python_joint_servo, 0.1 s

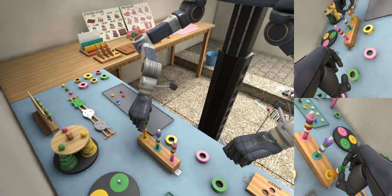R joints 21 61 -81 76 41 -56 30, 589 -9 911, 2 1 -100, 89 45 3, 7, tips 18 31 107, 18 61 109, 6 44 67, -10 41 59, -21 41 54. L joints 80 63 -84 90 89 -67 -45, 471 320 942, 1 -2 -100, -66 75 -2, 11, tips 18 -29 106, 17 -65 108, 7 -44 74, -10 -40 66, -22 -39 60. Torso joints 630. Base. Camera 907 356 1444, -53 -58 -62, -74 67 0
right.servo_j([0.372, 1.060, -1.407, 1.323, 0.718, -0.985, 0.526])
right.gripper.move(0.007)
right.move_thumb(0.018, 0.031, 0.107)
right.move_index(0.018, 0.061, 0.109)
right.move_middle(0.006, 0.044, 0.067)
right.move_ring(-0.010, 0.041, 0.059)
right.move_little(-0.021, 0.041, 0.054)
left.servo_j([1.389, 1.094, -1.466, 1.570, 1.550, -1.165, -0.791])
left.gripper.move(0.011)
left.move_thumb(0.018, -0.029, 0.106)
left.move_index(0.017, -0.065, 0.108)
left.move_middle(0.007, -0.044, 0.074)
left.move_ring(-0.010, -0.040, 0.066)
left.move_little(-0.022, -0.039, 0.060)
torso.move(0.630)
base.move(0.000, 0.000, 0.000)

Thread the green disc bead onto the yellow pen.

right.gripper.move(0.013)
right.move_thumb(0.017, 0.027, 0.107)
right.move_index(0.017, 0.067, 0.108)
right.move_middle(0.006, 0.044, 0.069)
right.move_ring(-0.010, 0.041, 0.061)
right.move_little(-0.021, 0.041, 0.056)
left.move_index(0.018, -0.065, 0.108)
left.move_little(-0.021, -0.039, 0.060)
